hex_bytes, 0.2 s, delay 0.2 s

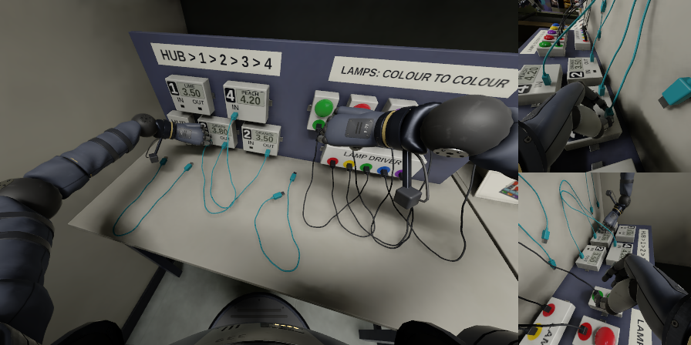R 182 260 343, 19 66 72, -97 0 26, 17, tips 15 24 124, 15 70 126, 6 43 74, -10 40 66, -22 39 60. L -214 439 571, 25 68 69, -96 7 28, 1, tips 19 -37 122, 17 -61 126, 7 -45 63, -10 -43 56, -22 -42 51. Base. Head 0 48. Camera 1322, 0 74 67, 100 0 0

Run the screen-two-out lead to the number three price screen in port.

800800800800800800D118008008008008008008008008008008008008008008008757D9789800800800FFF8008008008008008008008008008008008008008008008078007FB800800
